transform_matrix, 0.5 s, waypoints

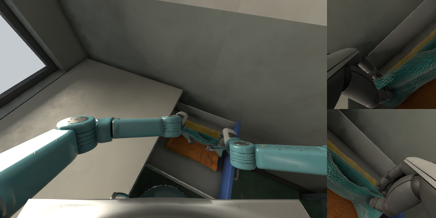R 373 -271 723, 3 -1 -100, 91 -42 4, 6, tips 16 33 124, 22 55 125, 5 54 126. L 457 -85 724, 4 -1 -100, -91 42 -4, 1, tips 14 -33 124, 17 -50 125, 3 -48 125. Base. Head 0 55. Camera 159 0 1305, 57 0 -82, 0 -100 0
right matrix: 0.417 0.908 0.034 0.373 0.909 -0.417 -0.013 -0.271 0.002 0.036 -0.999 0.723; gripper: 0.006; thumb: 0.016 0.033 0.124; index: 0.022 0.055 0.125; middle: 0.005 0.054 0.126
left matrix: -0.416 -0.909 0.035 0.457 -0.910 0.415 -0.013 -0.085 -0.003 -0.037 -0.999 0.724; gripper: 0.001; thumb: 0.014 -0.033 0.124; index: 0.017 -0.050 0.125; middle: 0.003 -0.048 0.125
base: 0.000 0.000 0.000
head: 0.001 0.959

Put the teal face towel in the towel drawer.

right matrix: 0.417 0.909 -0.001 0.345 0.909 -0.417 0.005 -0.257 0.004 -0.003 -1.000 0.706; gripper: 0.001; thumb: 0.017 0.052 0.118; index: 0.021 0.043 0.120; middle: 0.004 0.045 0.122
left matrix: -0.416 -0.909 0.002 0.429 -0.909 0.416 0.004 -0.071 -0.004 0.000 -1.000 0.706; gripper: 0.000; thumb: 0.017 -0.054 0.117; index: 0.019 -0.036 0.119; middle: 0.004 -0.043 0.122
head: 0.003 0.957
